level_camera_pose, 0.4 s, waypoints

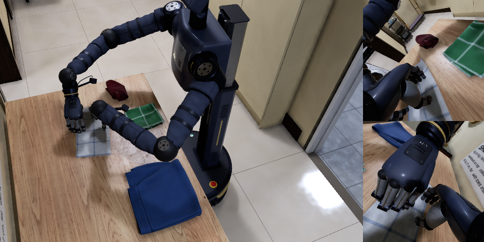R -368 1201 1039, 6 100 0, 22 -1 -97, 48, tips 15 15 124, 21 78 125, 4 78 125, -12 79 121, -28 81 109. L -275 1200 1055, -5 100 -1, 24 0 -97, 48, tips 15 -15 124, 21 -79 125, 4 -79 125, -12 -79 122, -27 -80 110. Base. Camera 2046, 5 74 67, 100 -6 0
R408800510506600500522499403048t500500500i500500500m500500500r500500500l500500500 L431800514495600499524500403048t500500500i500500500m500500500r500500500l500500500 B500500500

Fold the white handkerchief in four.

R408808509506600498523497403048 L431808515494600502522503403048
